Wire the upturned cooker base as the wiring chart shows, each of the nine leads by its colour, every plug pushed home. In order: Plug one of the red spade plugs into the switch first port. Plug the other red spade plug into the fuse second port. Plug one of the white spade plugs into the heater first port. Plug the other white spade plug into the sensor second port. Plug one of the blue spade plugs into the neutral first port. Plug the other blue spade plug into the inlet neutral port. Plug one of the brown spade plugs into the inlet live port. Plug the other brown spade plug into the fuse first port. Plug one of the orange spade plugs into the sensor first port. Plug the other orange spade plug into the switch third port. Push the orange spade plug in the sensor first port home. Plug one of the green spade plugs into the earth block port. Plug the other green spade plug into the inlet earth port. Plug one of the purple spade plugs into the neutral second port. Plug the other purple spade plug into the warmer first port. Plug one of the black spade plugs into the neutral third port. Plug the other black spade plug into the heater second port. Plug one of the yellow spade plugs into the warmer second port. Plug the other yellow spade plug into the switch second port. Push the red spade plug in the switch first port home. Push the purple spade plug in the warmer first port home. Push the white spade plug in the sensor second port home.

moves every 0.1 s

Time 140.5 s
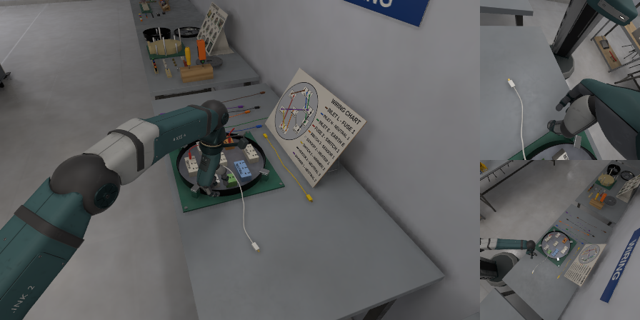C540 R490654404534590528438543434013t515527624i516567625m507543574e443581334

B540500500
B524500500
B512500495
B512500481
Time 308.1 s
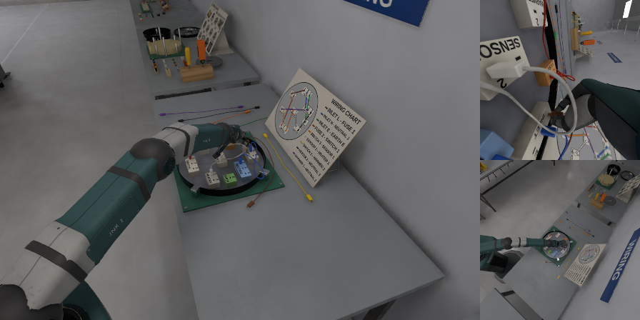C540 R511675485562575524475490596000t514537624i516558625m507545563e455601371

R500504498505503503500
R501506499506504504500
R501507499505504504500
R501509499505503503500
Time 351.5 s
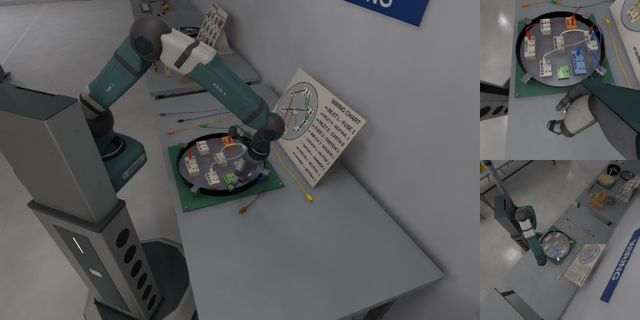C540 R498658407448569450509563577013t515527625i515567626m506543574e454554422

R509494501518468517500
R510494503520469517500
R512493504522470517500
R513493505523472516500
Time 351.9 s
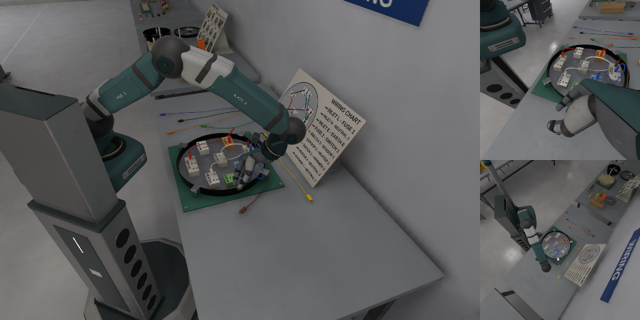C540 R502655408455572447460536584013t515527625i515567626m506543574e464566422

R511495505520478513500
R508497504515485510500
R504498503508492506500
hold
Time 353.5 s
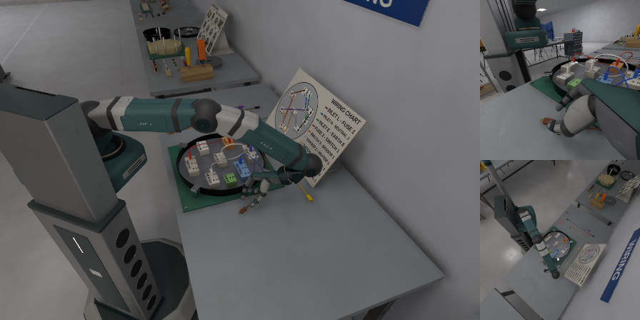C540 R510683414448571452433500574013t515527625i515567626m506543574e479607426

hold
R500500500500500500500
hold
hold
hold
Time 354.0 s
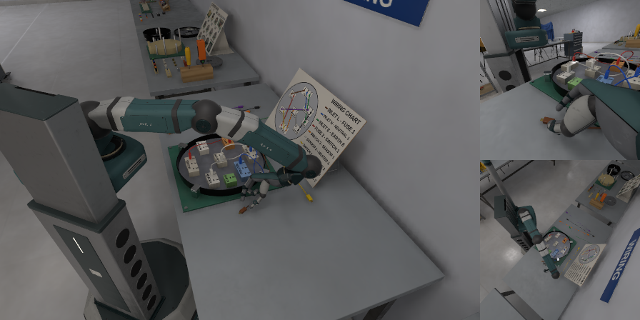C540 R510683414448571452433500574013t515527625i515567626m506543574e479608426

R497503496500501500500t500503499i500496499
R494507492t501508498i501491498m500500499
R493511491501502500500t500504499i500496499m500501500
R494512493t501507498i501493498m500500498
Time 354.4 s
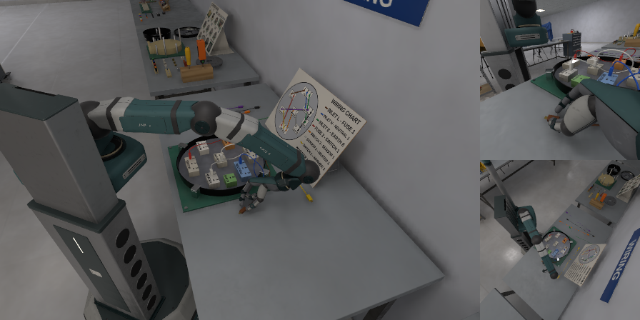C540 R508686411447571454434500575005t516532623i516561624m506543573e479608424

R496512496500501500500t500511497i501490497m500500497
R498509498t500498501i500501501m500500501
R499506500t499494502i499507502
R499505500t498493502i498507502
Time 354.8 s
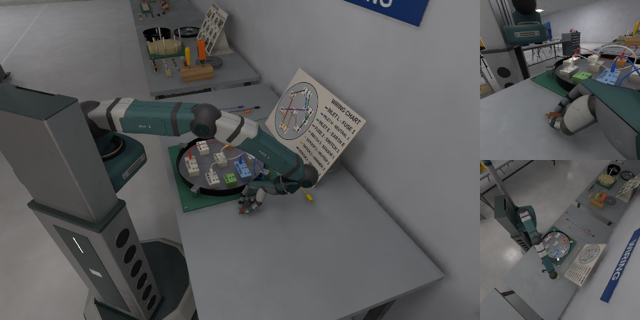C540 R507689411446571454435500576003t517533623i517559624m506543573e479609423

Rt497493502i498508502
Rt497493502i498509502
Rt497497501i498505501
Rt498504499i500498500m500500499
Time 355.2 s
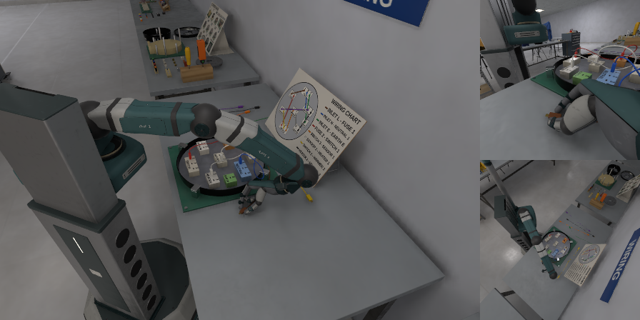C540 R507689411446571454435500576005t518532624i516560624m506543574e479609423

Rt499509497i501493498m500500497
Rt499511497i501492498
Rm500500497
R500504499m500500497
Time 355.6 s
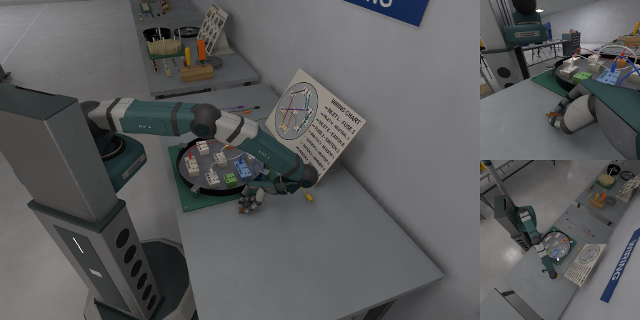C540 R507689411446571454435500576001t517535623i517559624m506544570e479609423

Ri501492498m500500497
Rm500500497
hold
Ri501491497m500500497
hold
R500503500m500500497
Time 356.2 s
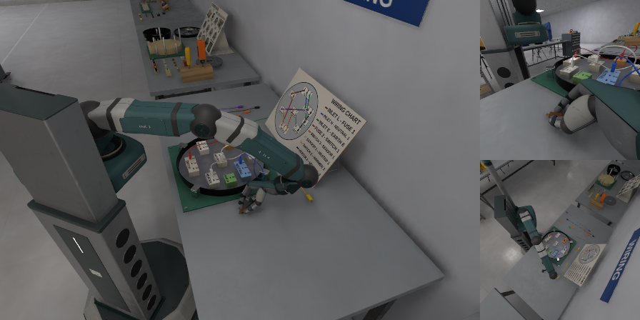C540 R507689411446571454435500576001t517536623i517559625m506544566e479610423

R500500500
R500493500
R500483501m500501498
R500470504t500505499i500494498
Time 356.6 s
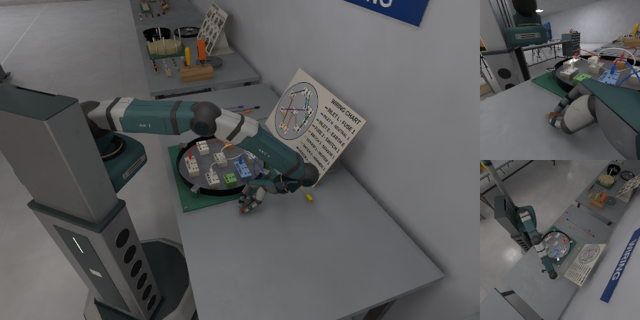C540 R507686411446571454435500576001t517535623i517558625m506544564e479606423

R501460507500498499500t500502500i500497499m500501500
R503455514500496499500m500500502
R504455521500495499500
R505460529500493498500t501505499
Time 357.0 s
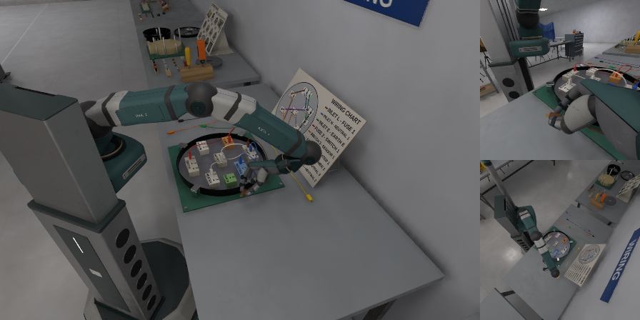C540 R508668416450572452431501573003t516534624i516559624m506545564e477592427

R505468533499492496500t501504499m500500501
R501479532497494495500
R497489527494498495500m500500501
R494495514490505492500
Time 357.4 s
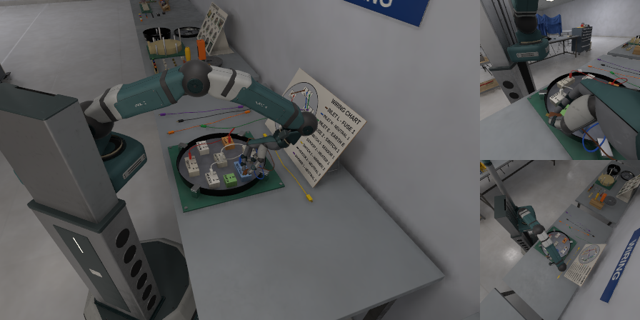C540 R509659429459573445426509567002t517534624i516559625m506544565e473583436

R492497503487512489500
R491497496486516486500t500504499i500496499
R492497495486517486500t500506499i500495499
R493496496487518486500t501507498i501494498m500500499
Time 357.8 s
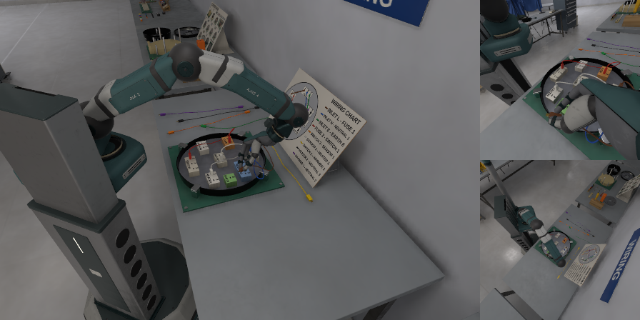C540 R506658430460568439444535575002t517534624i516559625m506544565e468571437

R494497497487518486500t501508498i501492498m500500498
R494497498488519486500t501509497i501491497
R495498498489519486500t501510497i501490497
R496498499490520486500t501508497i501492497
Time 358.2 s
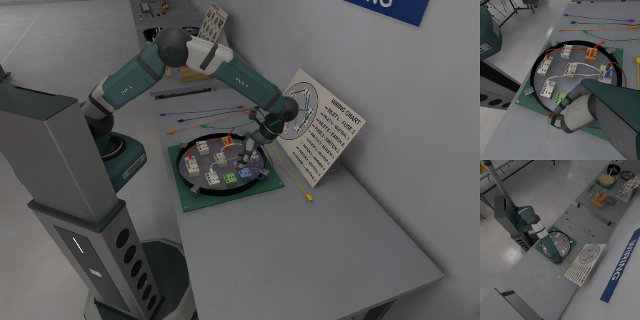C540 R503656429456565438474557578001t517535624i516558625m506544564e461561435

R496498499491520486500t501509497i502491497m500501499
R497498500492521486500
R498498500493521487500t501511497i502490497
R499498500494521487500
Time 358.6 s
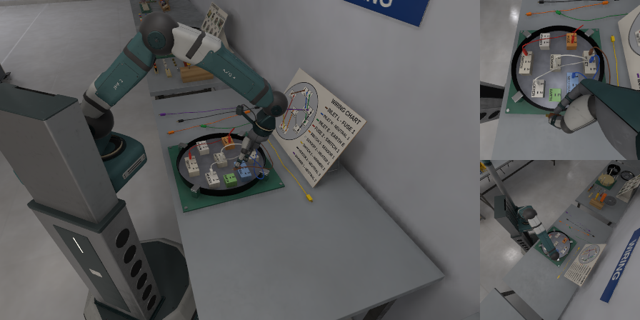C540 R502656430451567444509568573000t518540623i517553623m506545563e454553434

R499499500494521486500t499506498
R500499501495522486500t498506498
R500499501497518489500t498499502i499502503m500498512
Ri499502502
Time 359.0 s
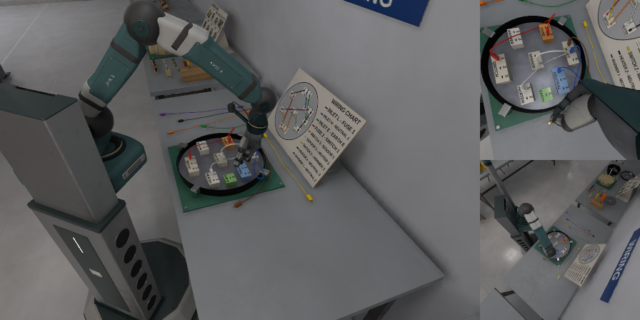C540 R502656430449572454541568561000t516541623i517553624m506544565e447547433

R500500500500503498500t499501501i500499501
Rt499500500
R500500500500500500500t500505498i501493498m500500499
R500500500500500500500t501509496i502489496m500500497
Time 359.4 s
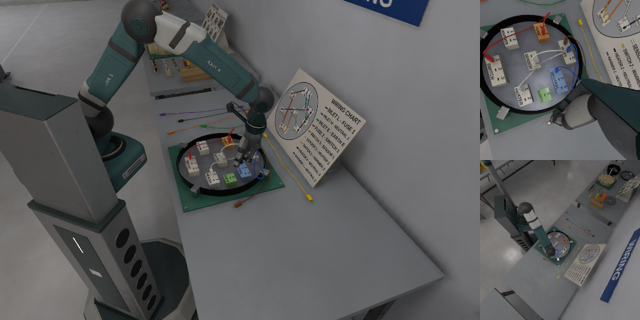C540 R502656430449573455544567559000t515541624i517552625m506543574e446547433

Rt501512496i502488496
Rt500503499i500497499m500500497
Rm500500497
Rt500502499i500498499m500500497
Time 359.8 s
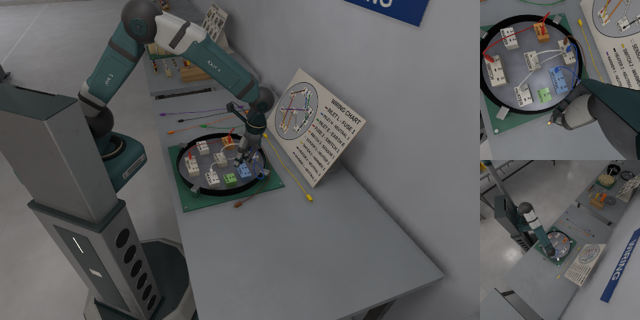C540 R502656430449573455544567559000t515541624i517552625m506543570e446547433

R500502499500502498500m500500497
R498509493499508490500
R497517486499516482500
R496523481500522475500
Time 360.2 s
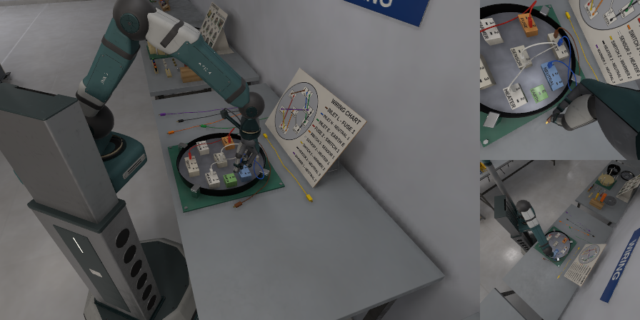C540 R501661427455581462563559550000t515540624i517552625m506543567e443544432

R496527479501525472500m500500501
R496529479502525471500
R495530481503522473500
R495531489502514482500
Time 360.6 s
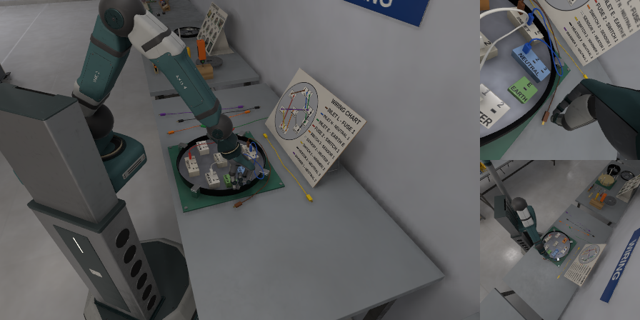C540 R500673420478595476593528525000t515540624i517552625m506543568e438541428

R496532497501506492500
R498531501500501497500
R499527501
R500520499
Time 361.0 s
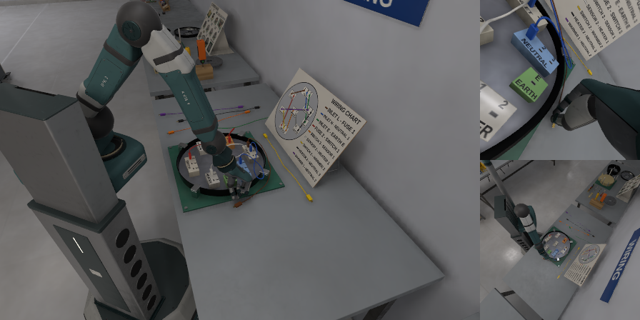C540 R500685420482595477594524523000t515540624i517552625m506543568e446547426

R502514497500500500500
R505507493500502500500
R507502490
R508501487500503500500
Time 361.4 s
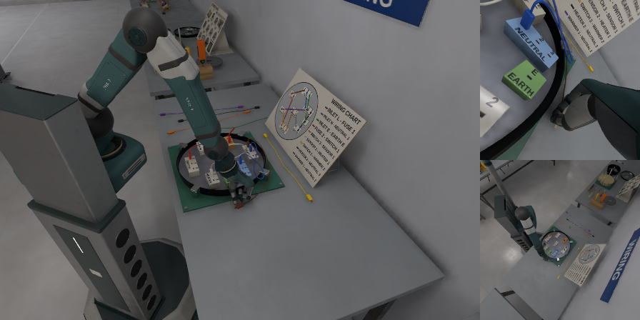C540 R502688417481595477595524521000t515540624i517551625m506543568e449550425

R509500487500503500500t500503499
R508497489
R505493492500501500500
R502483496500501500500
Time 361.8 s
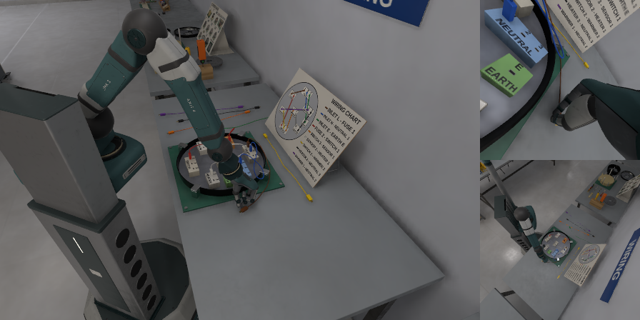C540 R505686413480595477595524518000t515540624i517552625m506543568e449550423

R500474499
R499470500
R500473500
R500483499
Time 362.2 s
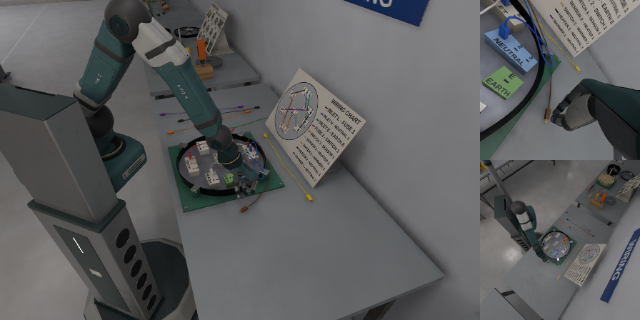C540 R504675413480595478595524518000t515540624i517552625m506543568e441544424

hold
hold
hold
hold
R500498501498494505500t500502499i500498499
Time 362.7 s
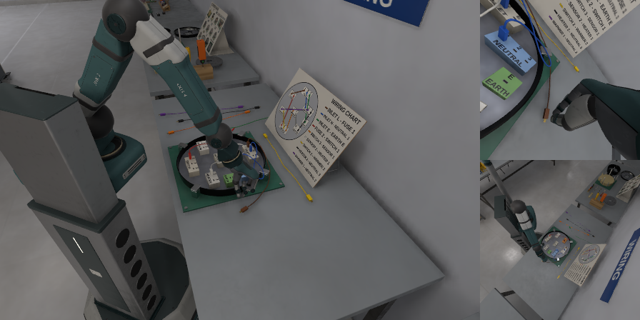C540 R504674413480595478595524518000t515540624i517552625m506543568e440543425

R499497501497487511500t500498500i499503500m500500501
R498495501496478518500t500490501i498511501m500500504
R498493500496472523500t500487501i498515501m500500506
R498491500498468525500t500488500m500500502
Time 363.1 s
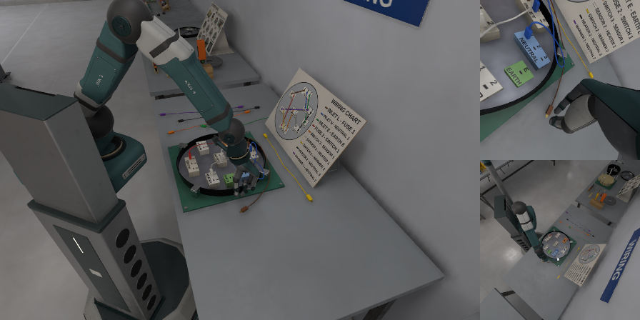C540 R503672413467588465579546541004t515533624i516561626m506543572e443545425

R499491501500467525500t500494500m500500502
R500491501503467525500
R501491501505467525500
R503492501508467525500
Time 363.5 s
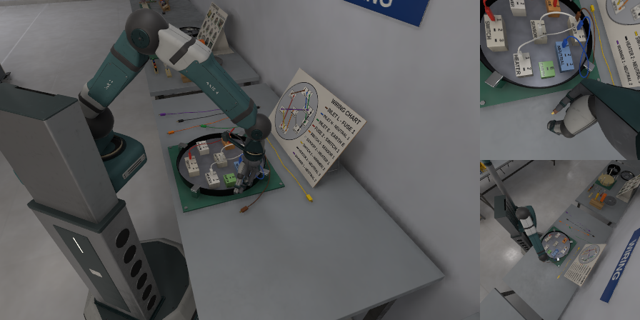C540 R503667413459576449532564570014t515526624i515567626m506543574e451552425

R504492502510468524500
R506494502513469524500
R508496503515470524500
R511502504517471524500
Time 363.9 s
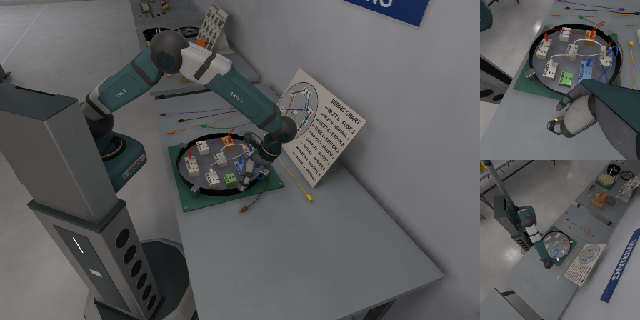C540 R505664413459572444477552582014t515526624i515567626m506543574e463564426

R513508506519472524500
R515517506521474524500
R515524507521478522500
R510532505516485516500
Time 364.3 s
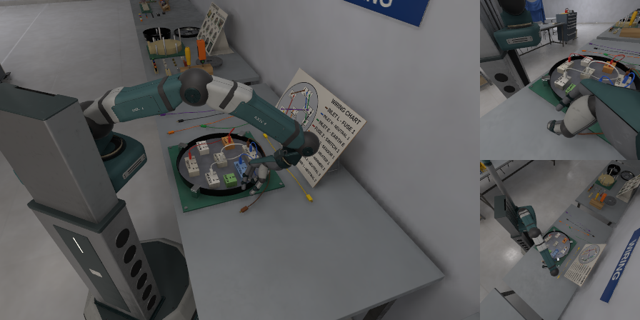C540 R511670415455574450436513576014t515526624i515567626m506543574e476589427

R504535502510491510500
R499530499505497505500
R498522498
R498512499
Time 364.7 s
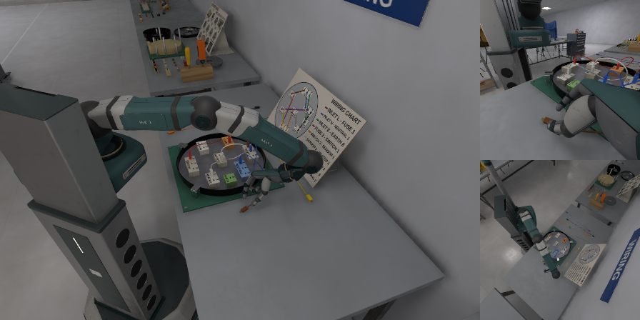C540 R511682415451574453430499572014t515526624i515567626m506543574e479606426

hold
hold
hold
hold
R497504498499501501500t500504499i500496499
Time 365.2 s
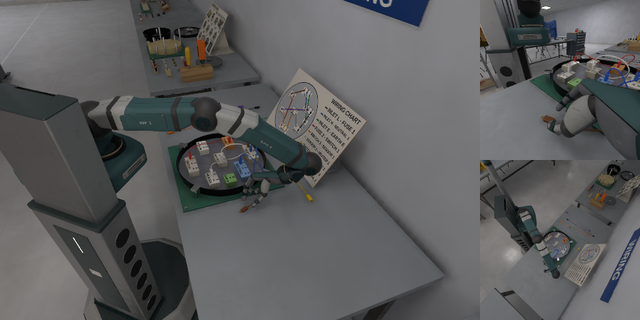C540 R511683415452574453430500572014t515527624i515567626m506543574e479606426

R494508495498503502500t501508499i501492498m500500498
R493512493497504502500t500503499i500497499m499500500
R494513494498503502500t501504499i501495499m500500499
R496512497499502501500t500498501i500504501m500500502
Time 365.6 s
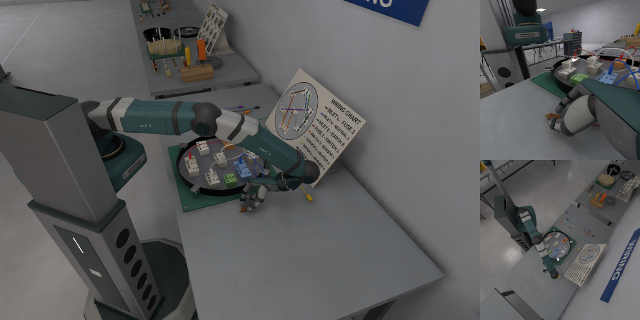C540 R508688412447571453434500575005t516532623i516561625m506543573e479609425

R498510499m500500501
R500506500i499504501
Rt498496501
Rt497496501i498504501
R499505499t497495501i498505501
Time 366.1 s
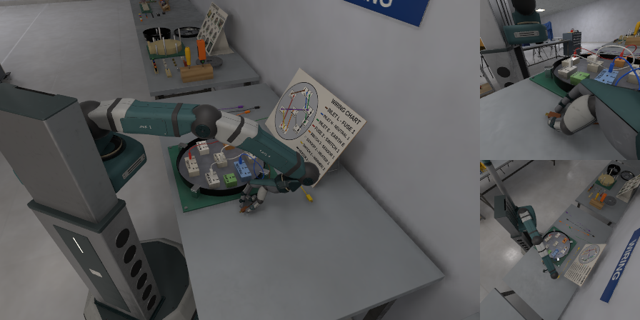C540 R508689412447571453434500575005t517532624i516562625m506543574e479611424

Rt496495501i497506501
Rt495494501
Rt497502500i499500501
Rt498503500i500499501
Ri500498501
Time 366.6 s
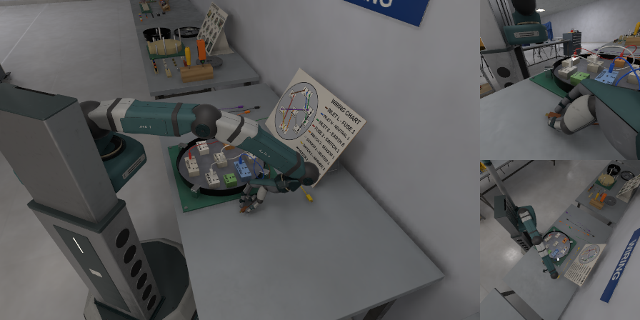C540 R508688412447571453434500575005t517532624i516561625m506543574e479611424

Rt498504500i500496500
Rt498505500i500495500
Ri500494500
Rt499503499i500496499
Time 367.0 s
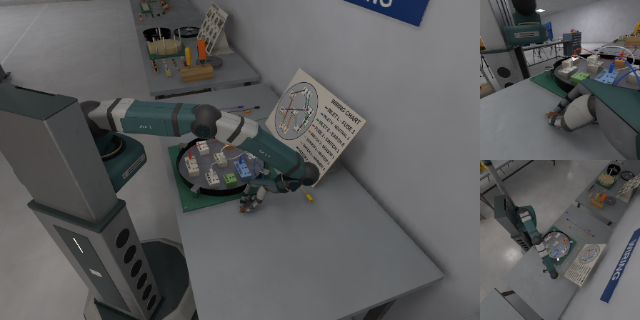C540 R508688412447571453434500575002t517535625i516559627m506543574e479611424

Rt499507497i501492497m500500498
Rt499511496i501488495m500500497
Rt499511496m500500497
Rt499512497i501488496m500500497
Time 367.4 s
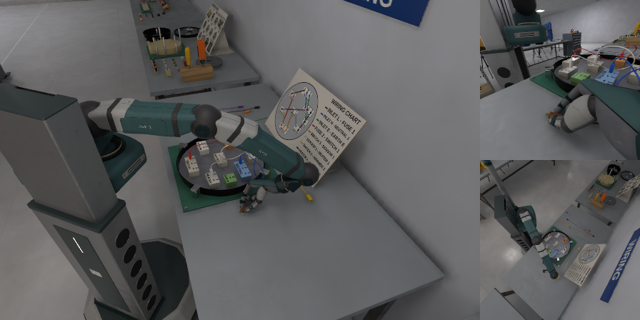C540 R508688412447571454434500575000t517535624i516558625m506543571e479611424

Rm500500497
hold
Rt499511496m500500497
hold
Rm500500497
R501503500
R501501500m500500497
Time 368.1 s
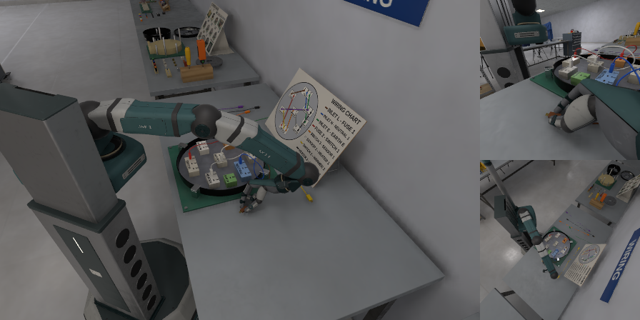C540 R508688412447571453434500575000t517535624i516558626m506544566e479611424

R500494500
R500486500
R500472502t500509497i501490496m500501498
R501460505500499500500t501506499i501493498
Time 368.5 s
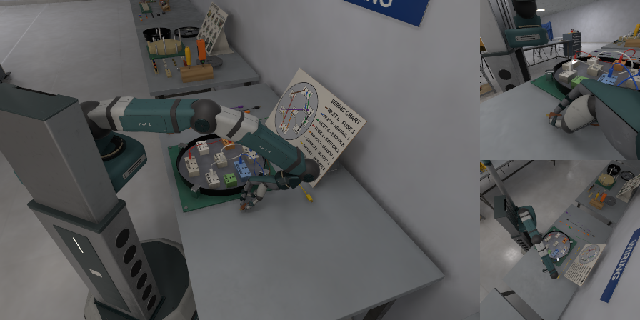C540 R508683412447571453434500575001t515536624i516558625m506544564e479605424

R503452513499497498500t501505499i501495499m500501500
R504451521499496497500t501506498m500500502
R503459531498494497500t501506498
R500474537498493499500i501494498
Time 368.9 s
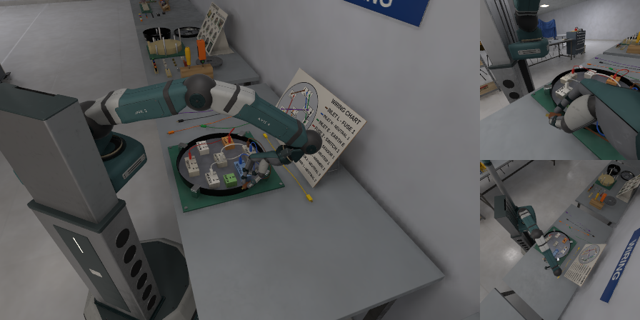C540 R509664420453572449430504571002t516535624i516559626m506545564e476589431

R497499533498493502500m500500501
R493521524498495505500
R493534511499498505500
R495535503500499504500
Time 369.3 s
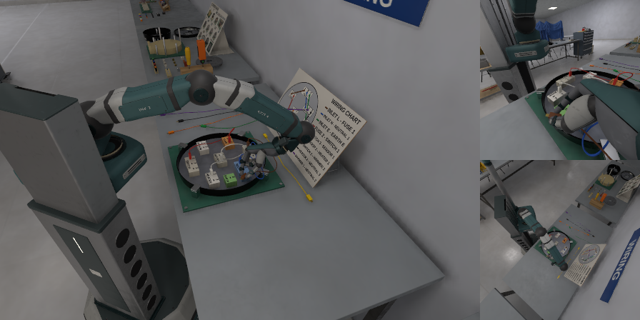C540 R507669431454568444424503565002t516535624i516559626m506544565e477593438

R497527499500500503500
R499517499m500500501
R500508500
hold
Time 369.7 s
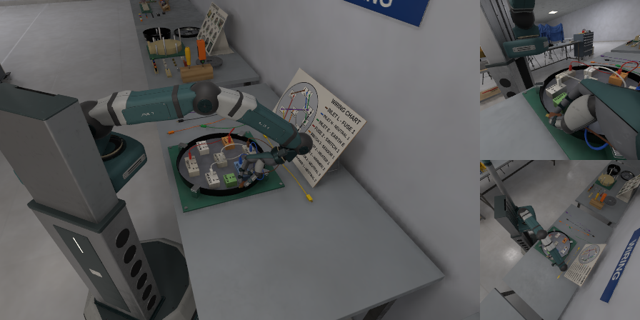C540 R507677431452567444424500565002t516535624i516559626m506544566e478600438

R500500500
hold
Rt502505499i500495499
R499501500t502504499i500496499
R499503500500500499500m500499501
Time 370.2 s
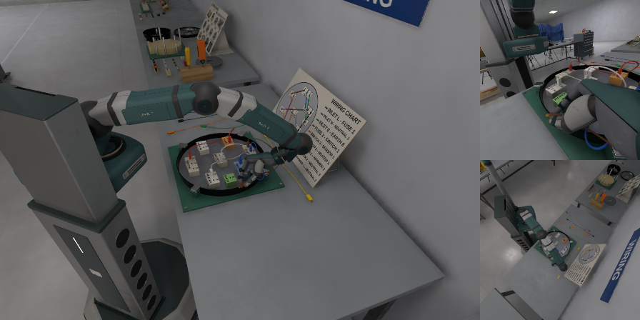C540 R507677431452567444424501565002t517535624i516559626m506544566e478600438

R499504500
R500505500t500504499m500500502
R500505500
R500505500
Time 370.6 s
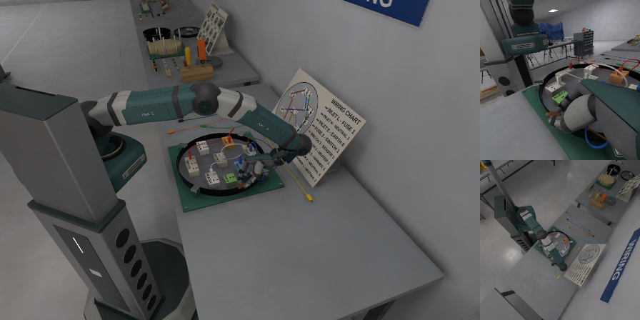C540 R506679431452567444424501565002t518534625i516559626m506544568e478600438

R500504500
hold
Rt499504499
hold
Rt498504499
Ri500497499
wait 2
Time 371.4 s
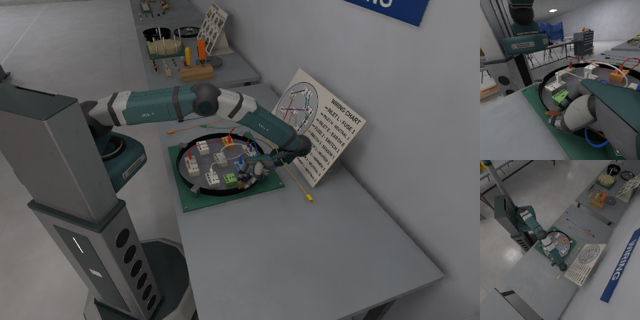C540 R507680431453568444424501565002t517534625i516559626m506544568e478601438

R500493500t499508498i501493498
R500484500499501499500t500513496i502488496m500500499
R501469501497502494500m500500497
R503458502495504488500t500508497i501492497
